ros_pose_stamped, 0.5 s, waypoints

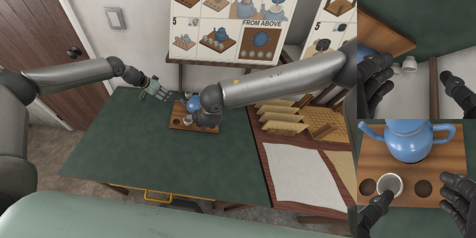R 547 -41 882, 60 5 -80, 9 -100 0, 66, tips 0 -42 145, 23 40 146, 0 42 147, -23 41 146. L 706 165 888, 45 -49 -74, 74 67 0, 66, tips 0 43 145, 23 -41 147, 0 -41 147, -23 -41 147. Base. Camera 131 11 1383, 62 8 -78, 13 -99 0
right_pose: {position: {x: 0.5472, y: -0.0410, z: 0.8825}, orientation: {x: -0.946, y: -0.044, z: -0.319, w: 0.013}}
right_gripper: {position: 0.0660}
right_thumb: {thumb_x: 0.0000, thumb_y: -0.0422, thumb_z: 0.1453}
right_index: {index_x: 0.0230, index_y: 0.0405, index_z: 0.1463}
right_middle: {middle_x: 0.0000, middle_y: 0.0415, middle_z: 0.1469}
right_ring: {ring_x: -0.0230, ring_y: 0.0409, ring_z: 0.1464}
left_pose: {position: {x: 0.7055, y: 0.1652, z: 0.8884}, orientation: {x: 0.377, y: 0.854, z: -0.143, w: 0.328}}
left_gripper: {position: 0.0664}
left_thumb: {thumb_x: 0.0000, thumb_y: 0.0434, thumb_z: 0.1454}
left_index: {index_x: 0.0230, index_y: -0.0410, index_z: 0.1468}
left_middle: {middle_x: 0.0000, middle_y: -0.0408, middle_z: 0.1469}
left_ring: {ring_x: -0.0230, ring_y: -0.0408, ring_z: 0.1470}
base: {forward: 0.0000, left: 0.0000, turn_left: 0.000}

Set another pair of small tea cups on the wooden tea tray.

right_pose: {position: {x: 0.6198, y: -0.2193, z: 0.8856}, orientation: {x: -0.937, y: -0.058, z: -0.344, w: 0.020}}
right_gripper: {position: 0.0664}
right_thumb: {thumb_x: 0.0000, thumb_y: -0.0433, thumb_z: 0.1453}
right_index: {index_x: 0.0230, index_y: 0.0409, index_z: 0.1463}
right_middle: {middle_x: 0.0000, middle_y: 0.0413, middle_z: 0.1469}
right_ring: {ring_x: -0.0230, ring_y: 0.0413, ring_z: 0.1464}
left_pose: {position: {x: 0.7611, y: 0.1235, z: 0.8769}, orientation: {x: 0.342, y: 0.872, z: -0.128, w: 0.327}}
left_gripper: {position: 0.0663}
left_index: {index_x: 0.0230, index_y: -0.0408, index_z: 0.1468}
left_middle: {middle_x: 0.0000, middle_y: -0.0406, middle_z: 0.1469}
left_ring: {ring_x: -0.0230, ring_y: -0.0406, ring_z: 0.1470}
base: {forward: -0.0001, left: 0.0000, turn_left: 0.000}
